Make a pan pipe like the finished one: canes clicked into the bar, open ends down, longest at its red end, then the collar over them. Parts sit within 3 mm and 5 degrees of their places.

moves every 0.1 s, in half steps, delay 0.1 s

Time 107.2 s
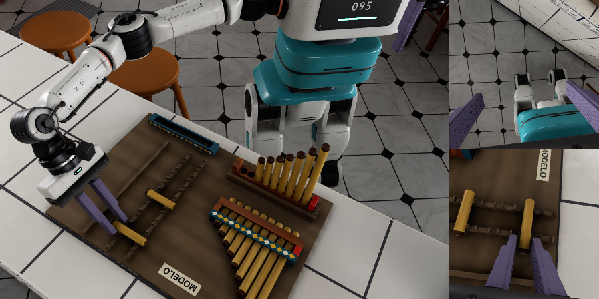C551 R447684344543586474448500415023e450625431 L612620422500600500401500483128e681567448

R500502500
R500500500502500501477
hold
hold
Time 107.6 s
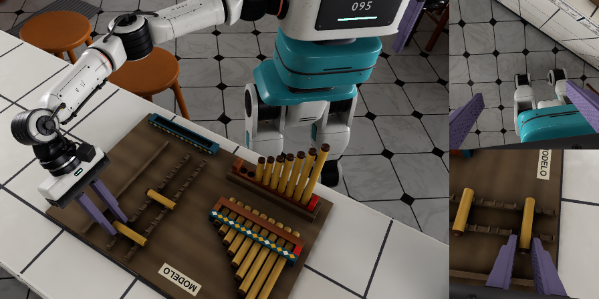C551 R447684344543587474448500415023e450625430 L612620422500600500401500483128e681567448

hold
hold
hold
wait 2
R500490500
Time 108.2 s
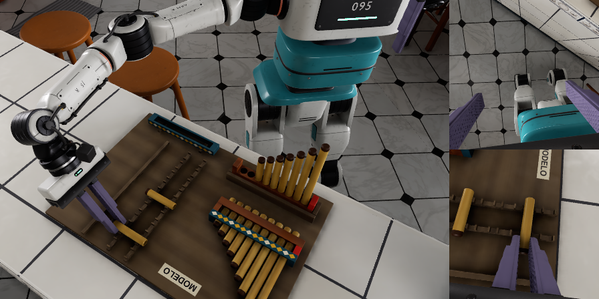C551 R447684344542587474448500415014e450625430 L612620422500600500401500483128e681567448

R500476500498498499500
R502458501496496502500
R508448503491490506500
R517442507479476512500
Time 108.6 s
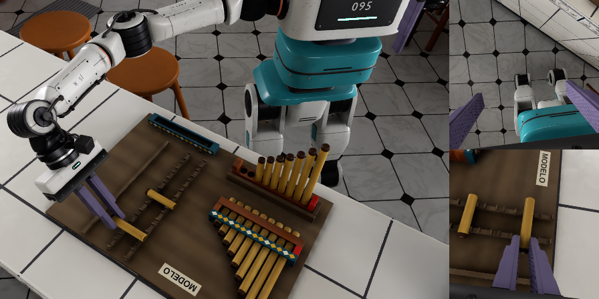C551 R448676345542587473451496413014e449623432 L612620422500600500401500483128e681567448

R528442512468460519500
R542442519453444526500
R553440525441432532500
R569444530436426536500
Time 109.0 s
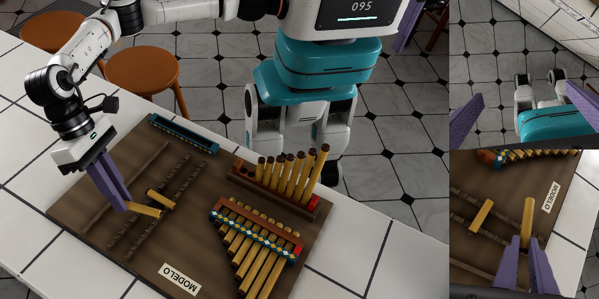C551 R456663348537584459492459409014e443617449 L612620422500600500401500483128e681567448

R580452536436424536500e483474595
R591462541435422535500e492486586
R597468542433422537500
R600480545433422537500
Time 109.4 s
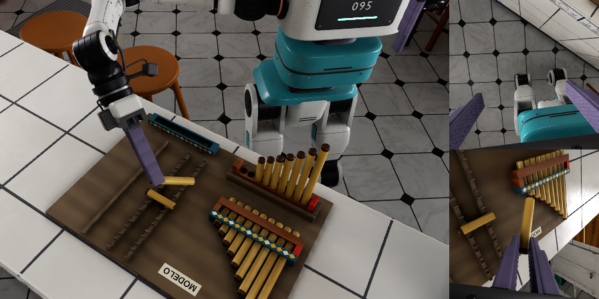C551 R476654356542571444552430451014e441613469 L612620422500600500401500483128e681567448

R603486544435422538500
R600494542435422538500
R597500542433422537500e501530527
R589502540433422537500
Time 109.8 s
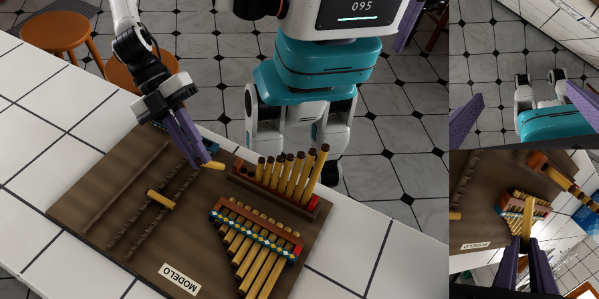C551 R497653366557557441580445524014e442616479 L612620422500600500401500483128e681567448

R580506536435424538500
R569512533443432534500
R560514529451442529500
R549516524464458521500
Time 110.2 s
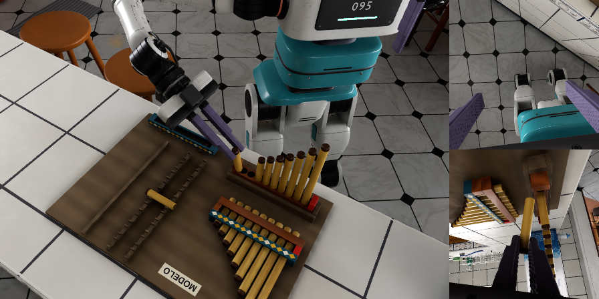C551 R513655373571550451562487577014e441621477 L612620422500600500401500483128e681567448

R539518517475472515500
R530516513487484508500
R520512509
R511508505
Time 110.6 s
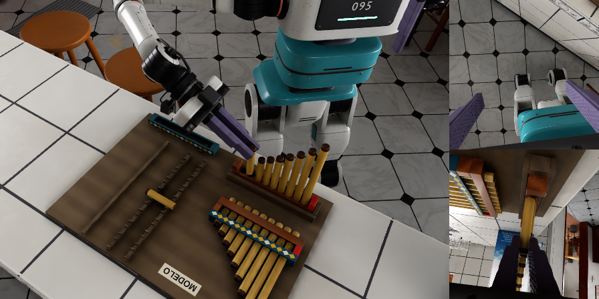C551 R520658375574549455552500586014e441621475 L612620422500600500401500483128e681567448

R503506502
hold
hold
hold
R500502500
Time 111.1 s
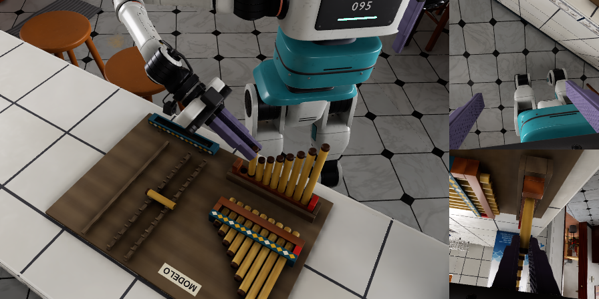C551 R521659376574549455552500586014e441621475 L612620422500600500401500483128e681567448

R502506501
R502510501
R500514500
R500524500
